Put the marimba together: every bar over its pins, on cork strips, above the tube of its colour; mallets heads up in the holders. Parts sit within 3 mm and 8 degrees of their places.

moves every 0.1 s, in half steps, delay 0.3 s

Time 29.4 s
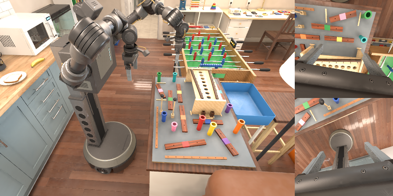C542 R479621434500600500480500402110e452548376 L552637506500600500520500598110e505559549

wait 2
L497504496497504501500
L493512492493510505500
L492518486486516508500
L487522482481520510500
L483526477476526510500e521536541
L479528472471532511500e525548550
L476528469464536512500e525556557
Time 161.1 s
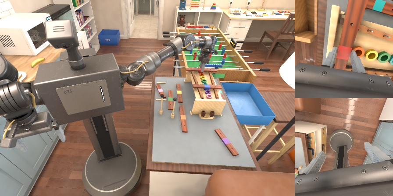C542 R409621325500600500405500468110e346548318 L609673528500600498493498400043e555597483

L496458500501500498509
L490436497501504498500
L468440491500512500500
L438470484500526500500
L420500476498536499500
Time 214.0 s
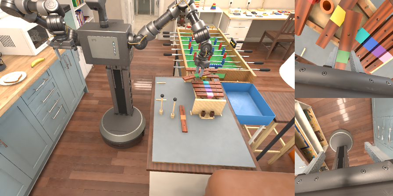C542 R378621474500600500401500512110e318548495 L595661491499600500529500404033e559553531

L547510510501534498500
L538528510500526500500
L522536505500514500500
L508534502e512518491
L500520500e507508492
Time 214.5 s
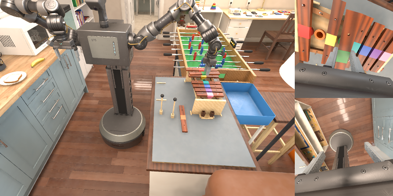C542 R378621474500600500401500512110e318548495 L607660494500600500500500400033e560555527

hold
hold
hold
L500500500
hold
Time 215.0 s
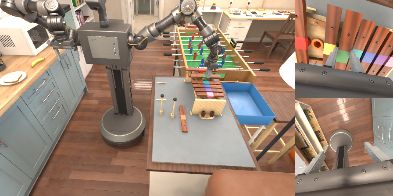C542 R378621474500600500401500512110e318548495 L610666495500600500493500400033e564559525

hold
L500500500
hold
hold
hold
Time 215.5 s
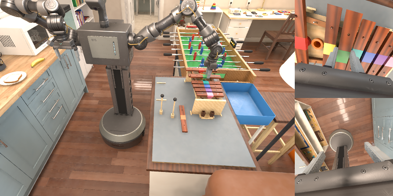C542 R378621474500600500401500512110e318548495 L610666495500600500494500400033e564559525

L498506499500502500500
L498510499
L498514499
L500514500
L500516500
L500516500
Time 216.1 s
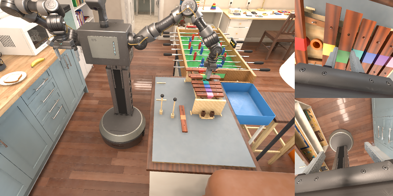C542 R378621474500600500401500512110e318548495 L610668494500600500493500400033e564561525

L500512500
hold
hold
hold
hold
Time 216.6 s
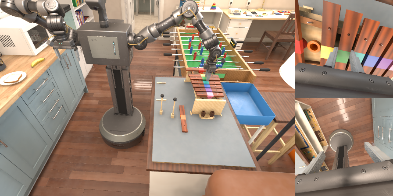C542 R378621474500600500401500512110e318548495 L610672494500600500493500400033e566563524

L499500502500500500510
L500500500500500500508
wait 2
L499498502
L499486502
L498470499500500500505
L491452491500506500500
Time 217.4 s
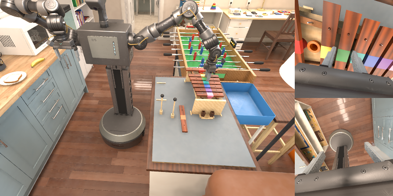C542 R378621474500600500401500512110e318548495 L610672494500600500493500400041e566563524

L482444479500514500500
L470464463500526500500
L461490451500536500500
L459506443500540500500
L457508442500540500500
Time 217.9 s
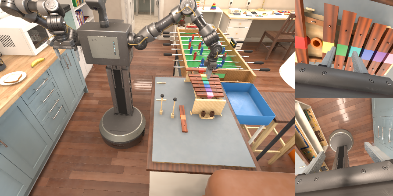C542 R378621474500600500401500512110e318548495 L608662492500600500486500401046e561556523

L456508443500538500500
L456506443499540502500
L456506443499540502500
L456506443500540500500
L456506443500540500500e480496454
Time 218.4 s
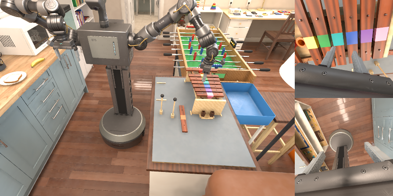C542 R378621474500600500401500512110e318548495 L597664477500600501453501412046e557554513

L456506443500540500500e478496453
L456508443499538502500e480500457
L456506443497538501500e488506464
L456506443497540501500e500512475
L456506443500540500500e504516480
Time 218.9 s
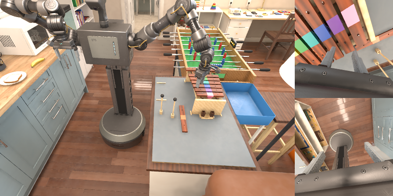C542 R378621474500600500401500512110e318548495 L586665463500600501425501434046e552554502

L458508444500538500500e497514469
L459508443500540500500e492514466
L457506442500540500500e490514465
L456508443500540500500e493518467
L456512443500540500500e494520462
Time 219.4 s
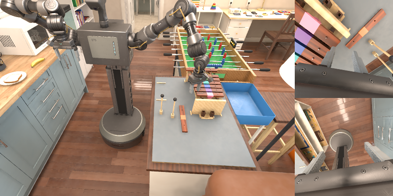C542 R378621474500600500401500512110e318548495 L574667448500600500407500464046e551557494

L458524447500538500500e497528460
L467552456499530502500e504544456
L475576468499522502500e506552456
L487570482498512499500
L495548493498506499500
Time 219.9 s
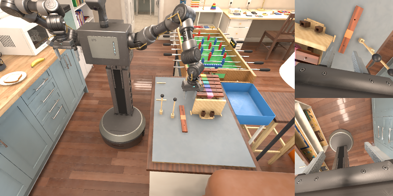C542 R378621474500600500401500512110e318548495 L563671434500600501400500499046e550564483

L498522499
hold
hold
hold
hold
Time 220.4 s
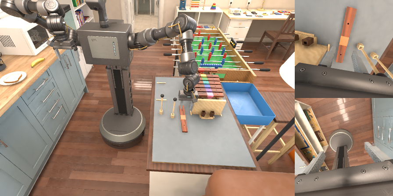C542 R378621473500600500401500512110e318548495 L561684430500600500400500507046e551571478

L502512501
L499528502
L499546502
L502560501
L503568499
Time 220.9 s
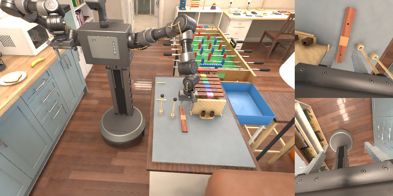C542 R378621474500600500401500512110e318548495 L561686430500600500400500507046e551573477

L501566498499500502500
L499558502
L499548502
L499534502500500500500
L498522499
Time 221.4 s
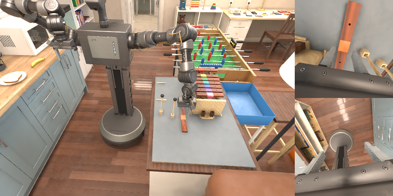C542 R378621473500600500401500512110e318548495 L561700430500600500400500507046e552582473

L501510498
L500504500
hold
L499500502500500500479
hold
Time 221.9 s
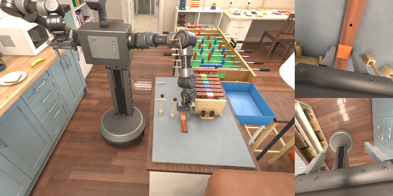C542 R378621474500600500401500512110e318548495 L561708430499600500400499507046e553588470

hold
hold
L500496500
L500486500
L500470500
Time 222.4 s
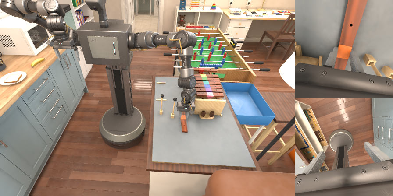C542 R378621474500600500401500512110e318548495 L561708431499600500400499507033e553588470

L500446500
L500422500
L497402501
L500390504500498500500
L506388515500492500500
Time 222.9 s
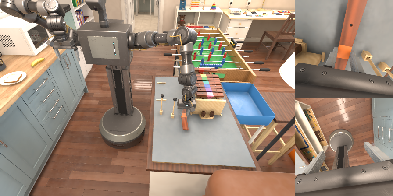C542 R378621473500600500401500512110e318548495 L561698430499600500400499507033e553581473

L515392527500486500500
L526416549503476499500
L537442566503466499500
L541468575502460501500
L542482576500460500500
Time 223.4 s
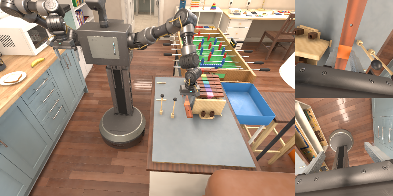C542 R378621473500600500401500512110e318548495 L563673434500600499400500500033e552566484

L541490578500460500500
L540490577500462500500
L540490577503462499500
L541488575503460499500e510490560
L541488575503460499500e505490560
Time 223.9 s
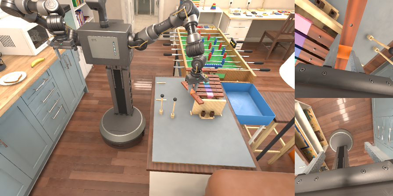C542 R378621474500600500401500512110e318548495 L575666455499600499407499463033e560560507

L541488575500460500500e506492563
L541490575500462500500
L541488578500462500500
L540488577501460498500
L540488577501460498500
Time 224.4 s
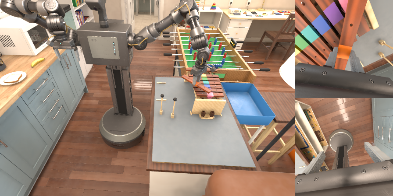C542 R378621474500600500401500512110e318548495 L585664475499600500426499433033e563558524

L541488575501462498500
L542488576502460501500
L541488575500460500500
L541490575500462500500
L541490575501462498500
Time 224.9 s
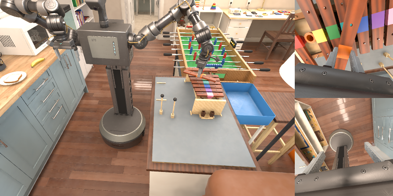C542 R378621474500600500401500512110e318548495 L595661492500600500451500413033e562558536

L539492574501462498500
L535508565500466500500
L528526552500472500500
L516536529
L508534511503494499500
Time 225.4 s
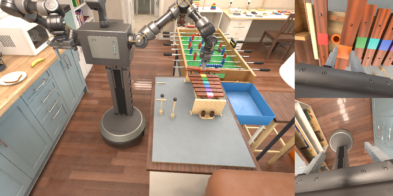C542 R378621474500600500401500512110e318548495 L606660513500600499486499401033e562559549

L500520500
L498506499500500500500
hold
hold
hold
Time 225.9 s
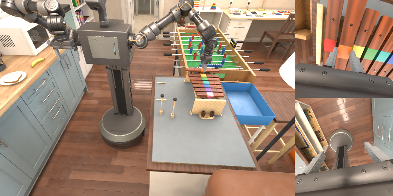C542 R378621473500600500401500512110e318548495 L609667517500600500493500400033e564563550

hold
L499504497
L497508496502500501500
L497510498
L498510499
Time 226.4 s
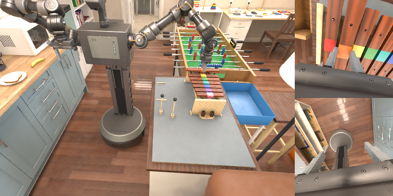C542 R378621474500600500401500512110e318548495 L609667517500600500493500400033e564563550

L499512502
L499512502
L500514500
L500514500
hold
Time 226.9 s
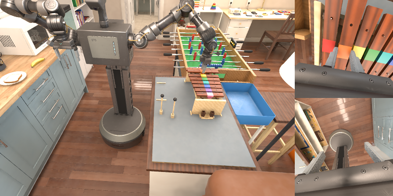C542 R378621474500600500401500512110e318548495 L608669517499600501493501400033e566564550

hold
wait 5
L497498501500500500510
L497498501500500500508
hold
L500500500
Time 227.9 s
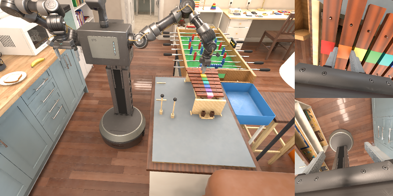C542 R378621474500600500401500512110e318548495 L608672517499600501493501400033e566566550

hold
hold
hold
hold
L500490500
L500478500
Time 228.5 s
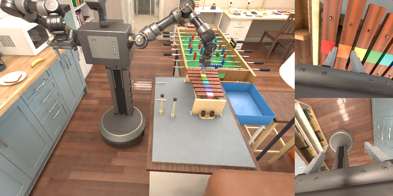C542 R378621474500600500401500512110e318548495 L608672517499600501493501400041e566566550

L491466491500504500503
L475460470500512500500
L456464443500520500500
L439478420500528500500
L430492411499532502500
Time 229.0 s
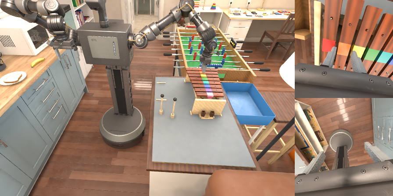C542 R378621474500600500401500512110e318548495 L607667515499600501491501400044e564562549

L430496408499534502500
L428496407499534502500
L428496407500532500500
L428494407498532499500
L430494408497532501500
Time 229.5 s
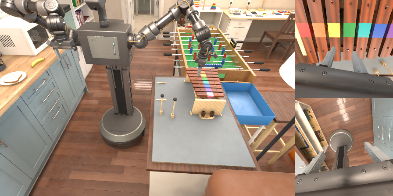C542 R378621474500600500401500512110e318548495 L591662495499600501466501406044e563558539

L428494407499534502500e493496430
L430496408500534500500e486494422
L428496407500534500500e483494420
L428494407497532501500e478496419
L429492406497532501500
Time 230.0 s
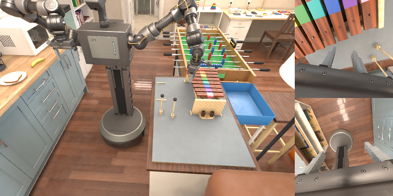C542 R378621474500600500401500512110e318548495 L572661471500600501440501420044e561557521

L430494408499532502500
L429494410499532502500
L432496412498532499500e461502421
L444496428498526499500e474510440
L462496449499518502500e487514458
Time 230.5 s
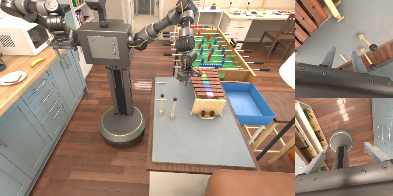C542 R378621474500600500401500512110e318548495 L556660450500600501421500439044e555556504

L479496472499510502500e497512480
hold
hold
L500500500
hold
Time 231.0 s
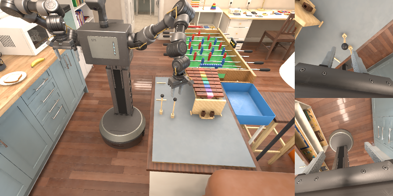C542 R378621473500600500401500512110e318548495 L543659433500600500410500456044e549558489

L500502500
L500512500
L500526500
L500540500
L500546500
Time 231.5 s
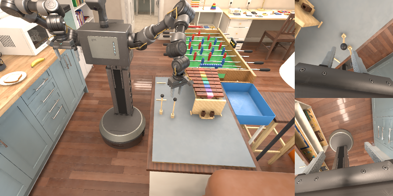C542 R378621473500600500401500512110e318548495 L543659433500600500410500456044e549558489

L500538500
L499526502
L499512502
L499504502
hold
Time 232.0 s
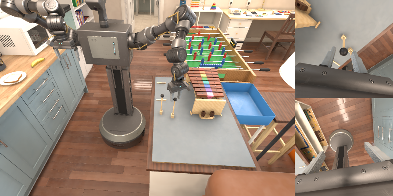C542 R378621473500600500401500512110e318548495 L543669433500600500410500456044e551563485

L500500500500500500472
hold
hold
hold
hold
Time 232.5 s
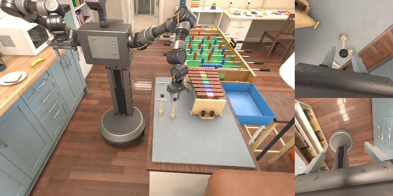C542 R378621474500600500401500512110e318548495 L543670433500600500410500456039e551564485

hold
L500492500
L500480500500500500493
L500466500500500500504
L499456502
L500448500
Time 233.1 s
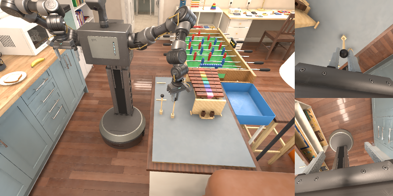C542 R378621473500600500401500512110e318548495 L543669433500600500410500456022e551563486

L504440500
L530448500500506500500e507488524
L568468501500516500500e521506521
L599484503500522500500
L614492501501524498500
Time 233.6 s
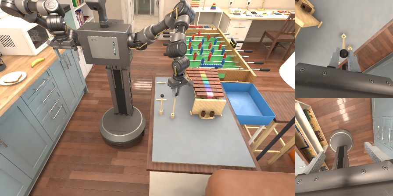C542 R378621474500600500401500512110e318548495 L543658433500600500410500456022e549558490

L614492501501526498500
L614490501501526498500
L611490502500526500500
L614492501500526500500
L614494501501526498500
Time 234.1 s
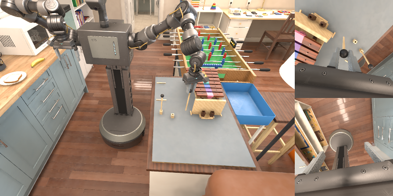C542 R378621474500600500401500512110e318548495 L567653433500600500404500473022e552559493

L614492501501524498500
L606496502501524498500
L596506501500522500500
L571518500498516499500
L536528502
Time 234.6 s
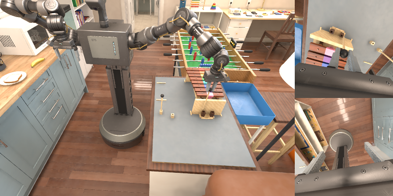C542 R378621474500600500401500512110e318548495 L598650434499600501400499497022e553569482

L509526500
hold
hold
hold
L500500500
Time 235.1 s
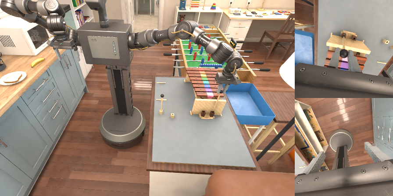C542 R378621474500600500401500512110e318548495 L610655434500600501400500507022e556577479

hold
hold
L500500500
hold
hold
